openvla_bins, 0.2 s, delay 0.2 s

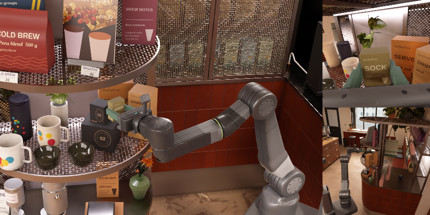R -150 6 1665, -67 -31 67, 74 -30 60, 49. Camera 2292, 4 -87 -50

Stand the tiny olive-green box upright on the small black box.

127 122 127 128 126 127 107
